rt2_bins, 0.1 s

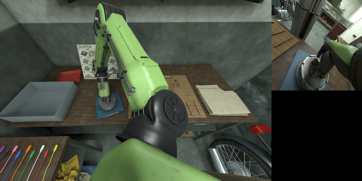R 389 -305 95, -2 4 -100, -52 85 4, 5, tips 18 32 106, 18 62 108, 6 43 74, -10 40 66. Base. Head -66 52. Camera 81 -69 635, 25 -56 -79, -91 -41 0

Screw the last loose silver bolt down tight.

0 128 128 128 128 128 128 255 128 130 128 128 126 128 128 128 128 128 128 128 128 128 128 128 128
